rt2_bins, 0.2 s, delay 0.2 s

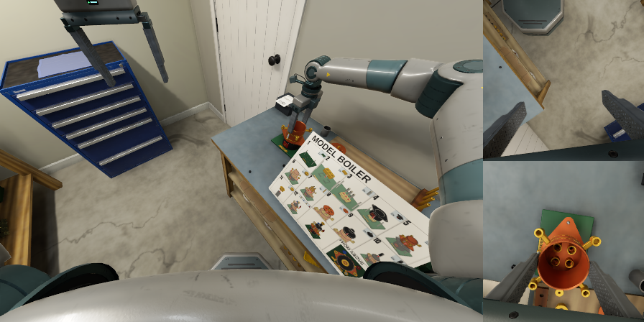R 720 -270 139, 0 0 -100, 59 -81 0, 84. L 568 276 442, 0 0 -100, -16 99 0, 128. Base. Camera 132 0 659, 59 0 -81, 0 -100 0

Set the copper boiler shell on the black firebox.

0 128 128 128 128 128 128 52 128 128 128 128 128 128 0 128 128 128
